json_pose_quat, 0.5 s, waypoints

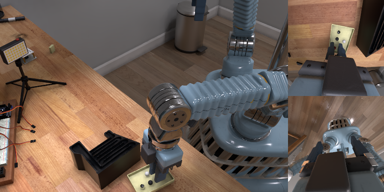R 311 33 963, 0 0 -100, 0 -100 0, 94. L 434 550 789, 7 4 -100, 52 -86 0, 15. Camera 444 938 1410, 4 -73 -68, -100 -4 -1
{"right": {"position": [0.311, 0.033, 0.963], "rotation": [0.000, 1.000, 0.000, 0.000], "gripper": 0.094}, "left": {"position": [0.434, 0.550, 0.789], "rotation": [0.010, -0.963, -0.267, -0.041], "gripper": 0.015}}

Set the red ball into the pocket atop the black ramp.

{"left": {"position": [0.428, 0.548, 0.789], "rotation": [-0.001, -0.963, -0.268, -0.001]}}
